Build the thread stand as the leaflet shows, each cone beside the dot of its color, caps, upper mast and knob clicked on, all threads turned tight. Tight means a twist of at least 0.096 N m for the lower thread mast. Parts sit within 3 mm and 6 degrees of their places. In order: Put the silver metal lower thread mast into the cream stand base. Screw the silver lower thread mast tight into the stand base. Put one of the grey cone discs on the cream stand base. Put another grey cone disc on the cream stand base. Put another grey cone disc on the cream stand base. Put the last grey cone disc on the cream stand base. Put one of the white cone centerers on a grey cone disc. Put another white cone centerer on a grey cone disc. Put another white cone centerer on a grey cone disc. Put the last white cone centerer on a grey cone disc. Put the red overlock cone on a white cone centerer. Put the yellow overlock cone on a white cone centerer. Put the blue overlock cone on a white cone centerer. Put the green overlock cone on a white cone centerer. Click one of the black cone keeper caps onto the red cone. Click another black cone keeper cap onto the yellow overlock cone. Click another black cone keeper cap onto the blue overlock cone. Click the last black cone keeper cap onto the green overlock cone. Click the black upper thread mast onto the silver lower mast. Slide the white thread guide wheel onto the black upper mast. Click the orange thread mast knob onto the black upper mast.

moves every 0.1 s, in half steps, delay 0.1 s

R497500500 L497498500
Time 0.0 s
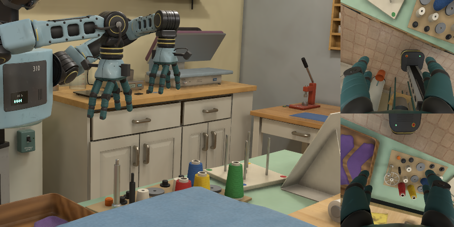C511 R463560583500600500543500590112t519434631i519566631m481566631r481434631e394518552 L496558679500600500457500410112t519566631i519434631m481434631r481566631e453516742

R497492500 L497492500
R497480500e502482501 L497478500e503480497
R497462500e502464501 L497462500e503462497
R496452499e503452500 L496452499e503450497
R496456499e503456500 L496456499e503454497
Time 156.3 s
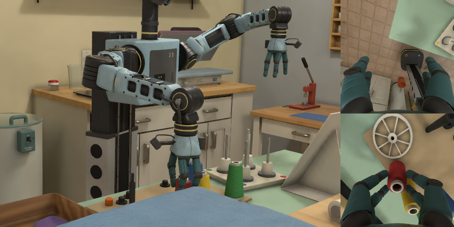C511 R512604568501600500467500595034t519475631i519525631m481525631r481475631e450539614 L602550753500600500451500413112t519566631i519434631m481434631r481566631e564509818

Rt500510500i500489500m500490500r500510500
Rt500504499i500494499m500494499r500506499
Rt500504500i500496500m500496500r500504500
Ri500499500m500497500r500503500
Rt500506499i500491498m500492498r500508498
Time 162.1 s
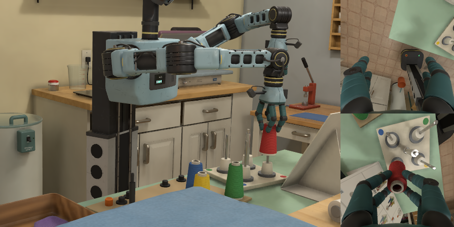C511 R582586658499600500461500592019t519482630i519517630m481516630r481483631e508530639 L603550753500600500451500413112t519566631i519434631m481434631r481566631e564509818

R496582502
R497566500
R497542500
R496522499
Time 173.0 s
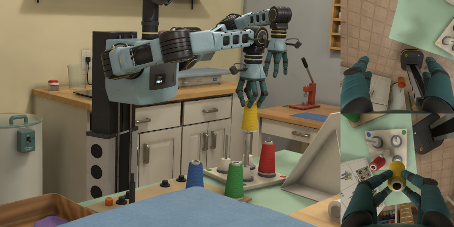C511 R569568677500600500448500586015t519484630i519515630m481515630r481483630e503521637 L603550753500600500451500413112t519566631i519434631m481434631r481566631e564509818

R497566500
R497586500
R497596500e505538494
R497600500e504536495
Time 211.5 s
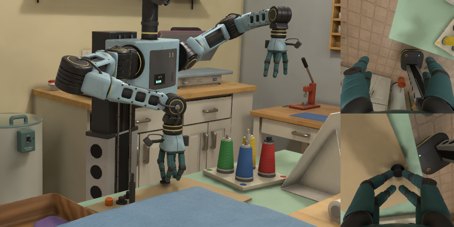C511 R504618632501600500461500592014t518486631i519516632m481510630r481490630e431542618 L603550753500600500451500413112t519566631i519434631m481434631r481566631e565509818

R506370505
R515364513
R544376532e555472481 Le500500500
R574394552e597462472
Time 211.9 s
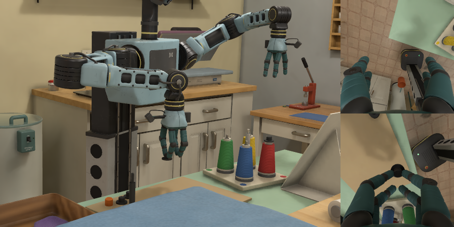C511 R505601632501600500461501592014t518486631i519516631m481510630r481490630e429540618 L602550753500600500451500413112t519566631i519434631m481434631r481566631e565509818

R604424572e642450471
R625450587e667452479
R636470599e680454495
R641482606500502500500
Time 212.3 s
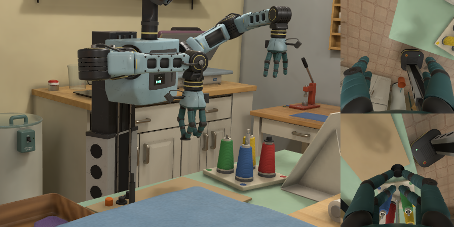C511 R521586643500600500460500592014t518486631i519516631m481510630r481490630e447534614 L603550753500600500451500413112t519566631i519434631m481434631r481566631e565509818

R643488607
R644492606
R645492607
R644492606e656488582
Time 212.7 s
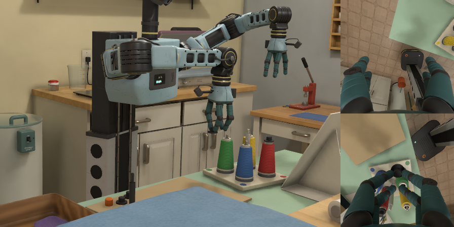C511 R541584656499600499461500592014t518486631i519516631m481510630r481490630e475528617 L603550753500600500451500413112t519566631i519434631m481434631r481566631e564509818

R642492604e643490594
R635494598e628494603
R608504580
R576512559
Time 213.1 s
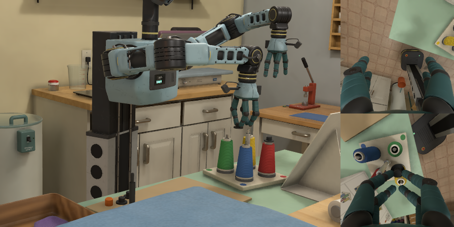C511 R563583672498600499461500592014t518486631i519516631m481510630r481490630e499527631 L603550753500600500451500413112t519566631i519434631m481434631r481566631e564509818

R543514533
hold
hold
hold
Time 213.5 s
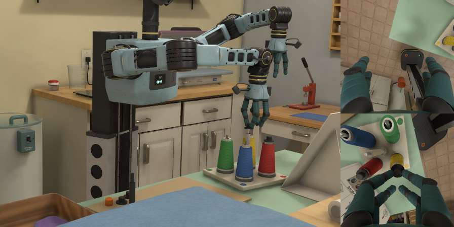C511 R573585680499600499461500592014t518486631i519516631m481510630r481490630e508528640 L603550753500600500451500413112t519566631i519434631m481434631r481566631e564509818

hold
hold
hold
hold
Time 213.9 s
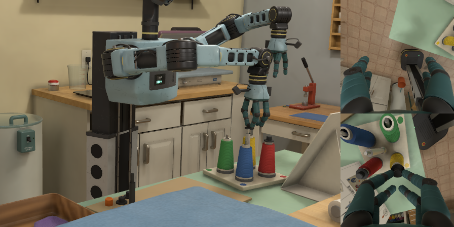C511 R573585680500600500461500592014t518486631i519516631m481510630r481490630e508528640 L603550753500600500451500413112t519566631i519434631m481434631r481566631e564509818

R495500496
hold
hold
R496498499
hold
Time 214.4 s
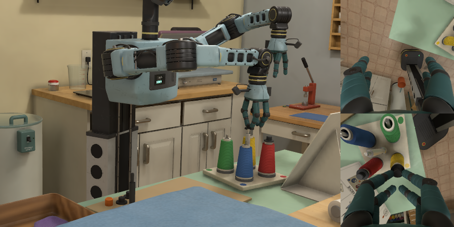C511 R573585679500600500461500592014t518486631i519516631m481510630r481490630e508528639 L603550753500600500451500413112t519566631i519434631m481434631r481566631e564509818

hold
R496506499
R497512497
R497518497
R498518499
R497514500
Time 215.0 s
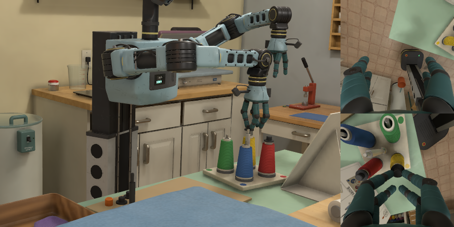C511 R573587679500600500461500592014t518486631i519516631m481510630r481490630e508529639 L603550753500600500451500413112t519566631i519434631m481434631r481566631e564509818

hold
hold
hold
hold
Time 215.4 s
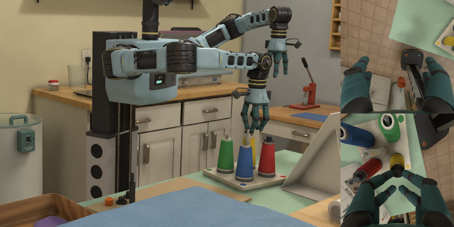C511 R573589679500600500461500592014t518486631i519516631m481510630r481490630e508530639 L603550753500600500451500413112t519566631i519434631m481434631r481566631e564509818

Rt500506498i500488496m500494498r500506498
Rt500512495i500480492m500487494r500513494
R496504499t500516492i500474487m500482490r500518490
R496510499i500476488
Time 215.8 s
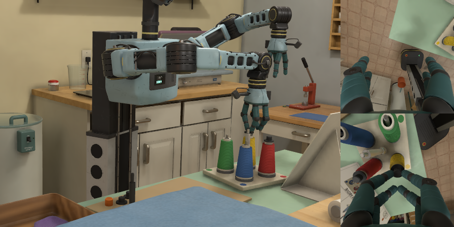C511 R573589679500600500461500592013t518487631i519515631m481507629r481494629e508530639 L603550753500600500451500413112t519566631i519434631m481434631r481566631e564509818

R497514497t500516493i500475488m500485492r500515492
R497516497i500474487m500485492r500515492
R496516499
R496516499
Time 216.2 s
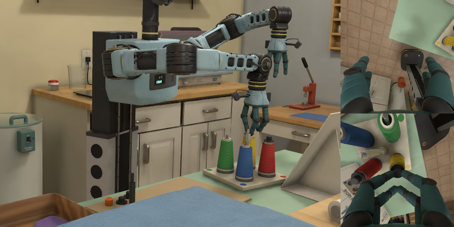C511 R573590679500600500461500592011t518488630i519515631m481506628r481495628e508531639 L603550753500600500451500413112t519566631i519434631m481434631r481566631e564509818

hold
hold
R496502499
R496494499
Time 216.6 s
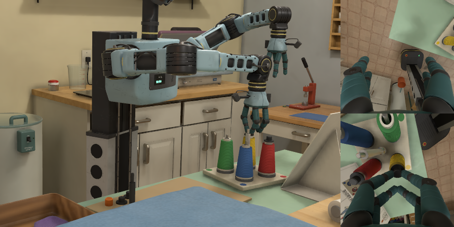C511 R573591679500600499461500592011t518487631i519515631m481506628r481495628e508531639 L603550753500600500451500413112t519566631i519434631m481434631r481566631e564509818

R496492499
R496492499501500498500
hold
hold
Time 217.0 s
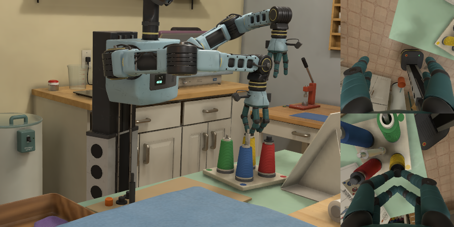C511 R573591679500600500461500592012t518487631i519515631m481506628r481495628e508531639 L603550753500600500451500413112t519566631i519434631m481434631r481566631e564509818

hold
R496498499
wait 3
Rt501510496i500484493m500490495r500509495
Rt500502499i500497499m500498499r500502499
Rt500498500i500502500m500502500r500498500
Rt500496500i500504500m500504500r500496500
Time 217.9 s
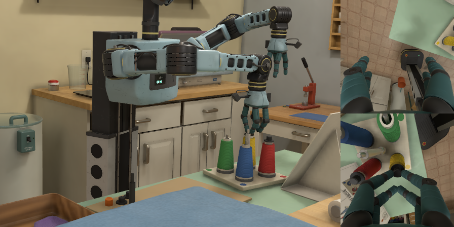C511 R573591679500600500461500592013t518486631i519515631m481506628r481494628e508531639 L603550753500600500451500413112t519566631i519434631m481434631r481566631e564509818

Rt500493500i500507500m500510501r500490501
Rt500492500i500508500m500512502r500488502
Rt500495500i500504500m500511502r500489502
Ri500501500m500507502
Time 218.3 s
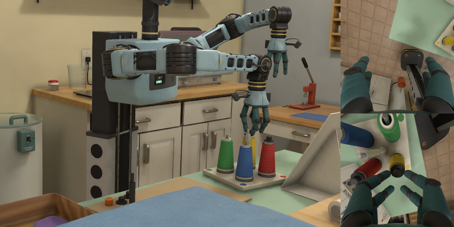C511 R573590679500600500461500592029t518478631i519523631m481516629r481484630e508531639 L603550753500600500451500413112t519566631i519434631m481434631r481566631e564509818

R496490499m500504501r500496501
R493466496m500503501r500497501
R479446485
R447438458
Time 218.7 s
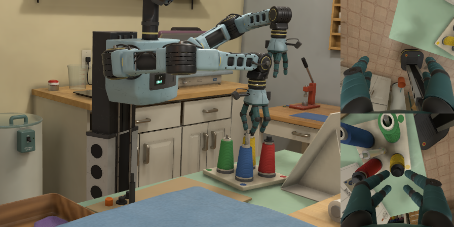C511 R573588679500600500461500592030t518477631i519523631m481522631r481478631e507530639 L603550753500600500451500413112t519566631i519434631m481434631r481566631e564509818

R409448428
R380468404e389488409
R362484391e363494405
R355494386
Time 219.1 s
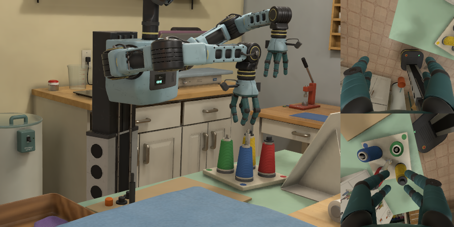C511 R560581669501600500461501592030t518477631i519523631m481522631r481478631e497527629 L603550753500600500451500413112t519566631i519434631m481434631r481566631e564509818

R353498386
R353500386
R353500386
R353500386
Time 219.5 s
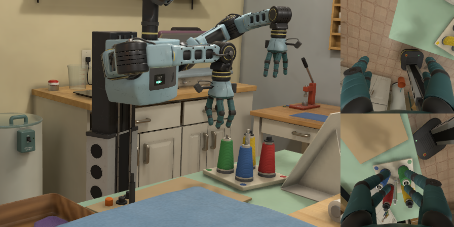C511 R538580651502600500461500592030t518477631i519523631m481522631r481478631e473529617 L603550753500600500451500413112t519566631i519434631m481434631r481566631e564509818

R351500388
R351500388
R353500389
R354500387
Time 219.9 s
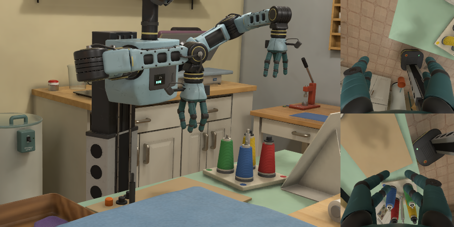C511 R516580633502600500461500592030t518477631i519523631m481522631r481478631e444534614 L602550753500600500451500413112t519566631i519434631m481434631r481566631e564509818

R353502386
R353502386e376540563 Le501500498
R359512394499500504500
R377540407
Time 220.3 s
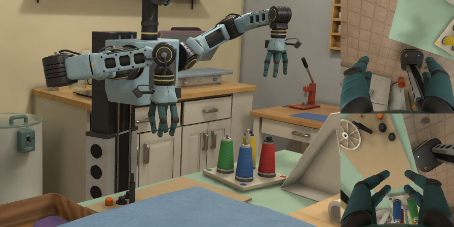C511 R494580615502600500461500592030t518477631i519523631m481522631r481478631e421540622 L602550753500600500451500413112t519566631i519434631m481434631r481566631e565509818

R403570429
R437598454
R463612476
R482620490e488502511
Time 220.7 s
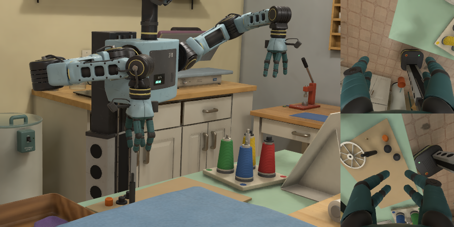C511 R480591604501600501461499592030t518477631i519523631m481522631r481478631e409544631 L602550753500600500451500413112t519566631i519434631m481434631r481566631e565509818

R491616498e497504503
R494604500
R496582502
R496552502
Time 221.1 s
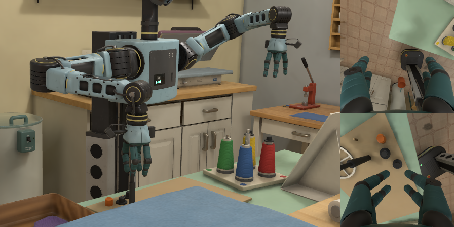C511 R479608603500600501461499592030t518477631i519523631m481522631r481478631e408544632 L603550753500600500451500413112t519566631i519434631m481434631r481566631e565509818

hold
hold
hold
hold
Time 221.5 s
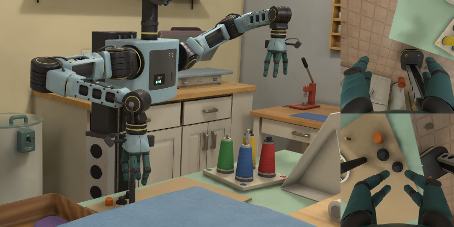C511 R478613603500600500461500592030t518477631i519523631m481522631r481478631e408544632 L602550753500600500451500413112t519566631i519434631m481434631r481566631e565509818

hold
hold
R500498503
R502498504
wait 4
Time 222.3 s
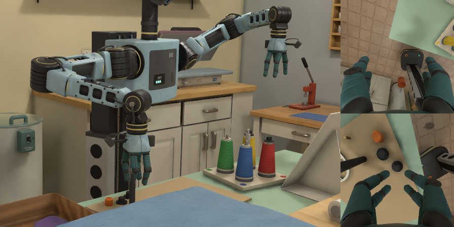C511 R479613604500600500461500592030t518477631i519523631m481522631r481478631e409544632 L602550753500600500451500413112t519566631i519434631m481434631r481566631e565509818

R499516502
R497534503
R497548503
R499550502
R499536502
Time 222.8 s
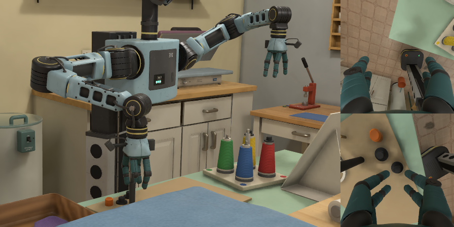C511 R479617604500600500461500592030t518477631i519523631m481522631r481478631e409544631 L602550753500600500451500413112t519566631i519434631m481434631r481566631e565509818

R499520502
hold
hold
hold
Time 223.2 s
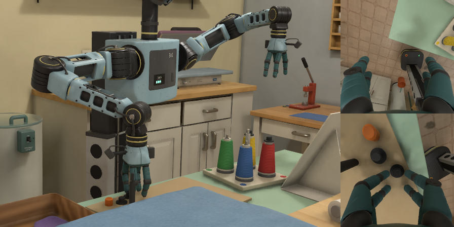C511 R479622604500600500461500592030t518477631i519523631m481522631r481478631e410544630 L603550753500600500451500413112t519566631i519434631m481434631r481566631e565509818

Rt501506500i500494500m500494500r500506500
Ri500495500m500495500r500505500
Rt500503499i500495499m500495499r500505499
Rt500504500i500496500m500495500r500504500
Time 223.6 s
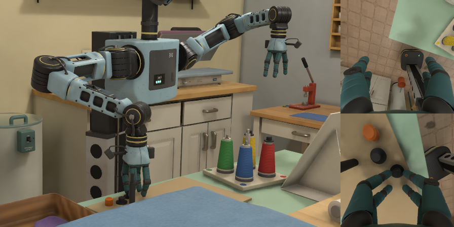C511 R479622604500600500461500592021t519482631i519519631m481518631r481482631e410544630 L603550753500600500451500413112t519566631i519434631m481434631r481566631e565509818

Rt500505500i500495500m500495500r500505500
Rm500496500
Rt500499500i500501500m500495500r500505500
Rt500503499i500495498m500497499r500503499
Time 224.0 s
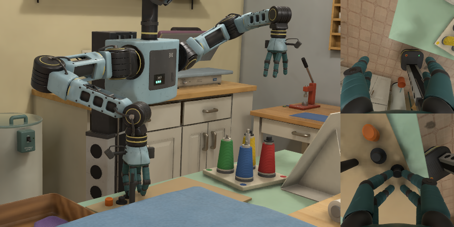C511 R479622604500600500461500592015t519485631i519516631m481513631r481487631e410544630 L602550753500600500451500413112t519566631i519434631m481434631r481566631e565509818

hold
Rt500504499m500498499r500502499
R500496503i500495499
R502474504
R508448506
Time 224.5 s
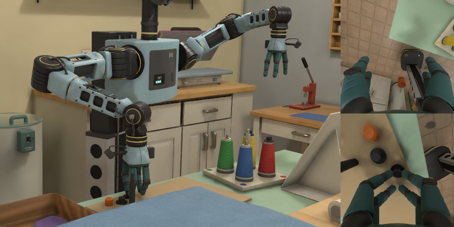C511 R479622604500600500461500592014t519485631i519516631m481510630r481490630e410544630 L602550753500600500451500413112t519566631i519434631m481434631r481566631e565509818

R534420518e508504494
R568406534500502500500
R608412552
R636426565500502500500
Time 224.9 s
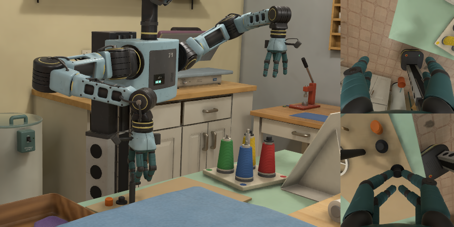C511 R485610607500600500462500592014t519485631i519516631m481510630r481490630e411544630 L602550753500600500451500413112t519566631i519434631m481434631r481566631e565509818

R654440575500502500500
R659446579501504498500
R660448583501504498500
R660450583501504498500e668454462
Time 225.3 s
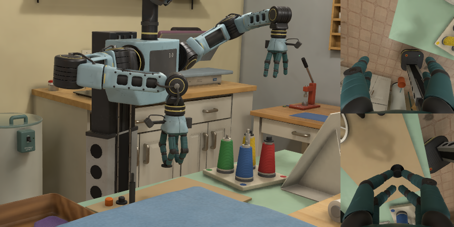C511 R508600617500600500463500593014t519485631i519516631m481510630r481490630e428540619 L603550753500600500451500413112t519566631i519434631m481434631r481566631e565509818

R662450584501504498500
R663450583
R663450583501504498500
R663450583500504497500
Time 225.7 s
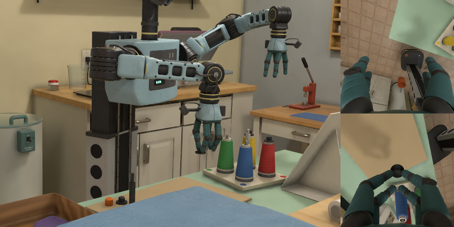C511 R530594628499600500465500594014t519485631i519516631m481510630r481490630e455533614 L603550753500600500451500413112t519566631i519434631m481434631r481566631e565509818

R659452582500504497500
R651454578e654472562
R623472565500502497500
R591490548
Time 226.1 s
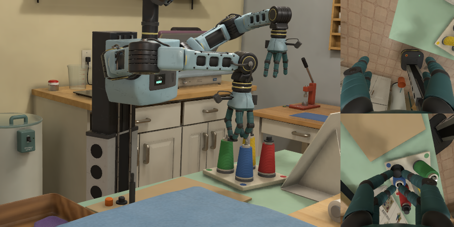C511 R557586641499600500467499594014t519485631i519516631m481510630r481490630e481529620 L603550753500600500451500413112t519566631i519434631m481434631r481566631e564509818

R552500528500502497500
hold
hold
hold
